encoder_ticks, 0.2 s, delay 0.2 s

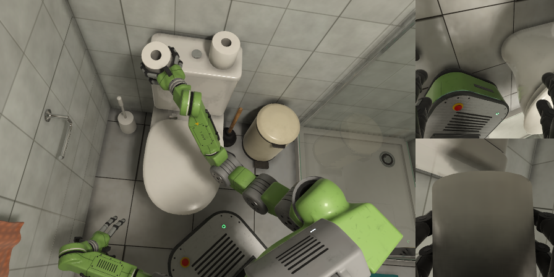R joints -4 33 12 98 138 88 60, 759 -215 879, 92 -20 -33, 13 96 -23, 95, tips 18 -58 148, 18 53 147, -18 53 148, -18 -55 147. L joints 30 -24 75 41 153 133 -132, 419 288 495, -1 -42 -91, 55 -76 34, 126, tips 18 74 147, 18 -74 147, -18 -74 147, -18 74 147. Torso joints 391. Camera 239 147 1762, 19 -32 -93, -65 -75 12
1999,2422,2186,3165,3617,3048,2735,95,18,-58,148,18,53,147,-18,53,148,-18,-55,147,2386,1777,2904,2519,3785,3560,548,126,18,74,147,18,-74,147,-18,-74,147,-18,74,147,391

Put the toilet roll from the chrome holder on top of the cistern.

2071,2511,2144,3044,3619,2984,2920,80,18,-59,148,18,48,148,-18,48,148,-18,-46,148,2387,1776,2905,2519,3785,3560,547,126,18,74,147,18,-74,147,-18,-74,147,-18,74,147,391
